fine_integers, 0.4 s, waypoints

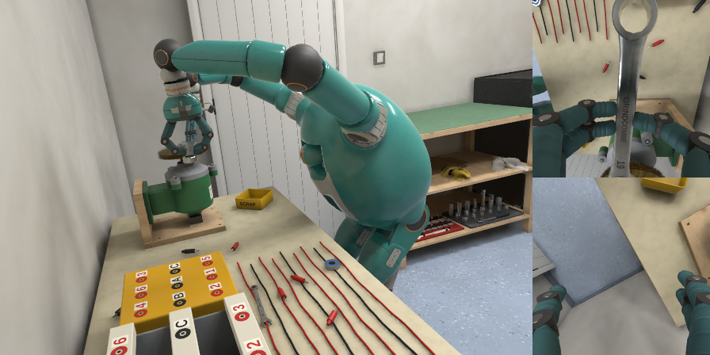R 487 -265 1015, 0 -1 -100, 47 88 -1, 126, tips 0 -75 146, 12 74 147, -12 74 147. L 555 214 1078, -5 -7 -100, 99 -11 -5, 14, tips 0 20 130, 12 -11 131, -12 -12 131. Base. Camera 631 1170 1282, -25 -92 -29, -95 29 -12
48651,-26500,101452,-7614,-30467,237,12610,0,-7495,14556,1151,7373,14670,-1152,7373,14670,55549,21390,107813,23187,20857,-1411,1419,0,1956,12960,1151,-1142,13073,-1152,-1204,13130,0,0,0

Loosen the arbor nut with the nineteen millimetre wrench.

48601,-26495,101472,-7614,-30466,224,12610,0,-7487,14559,1151,7361,14675,-1151,7361,14675,56272,17541,106316,23162,20854,-1296,0,0,982,12450,1152,-296,12686,-1152,-350,12676,0,-1,0
